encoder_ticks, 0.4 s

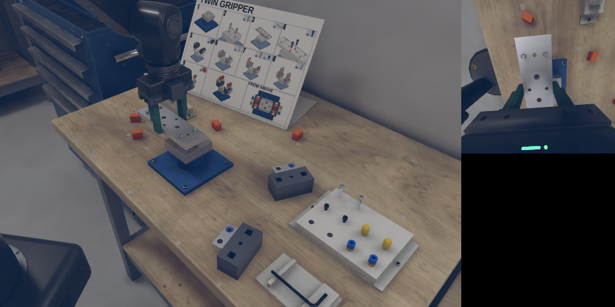R joints 15 41 93 1 46 -68, 497 -184 920, 0 1 -100, 79 -61 0, 58. Torso joints 494. Base. Camera -166 -437 1386, 77 13 -63, 16 -99 -1
2220,2515,3105,2057,2570,1274,58,494,0,0,2048

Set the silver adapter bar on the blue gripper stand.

2276,2538,3089,2052,2563,1222,48,494,0,0,2048
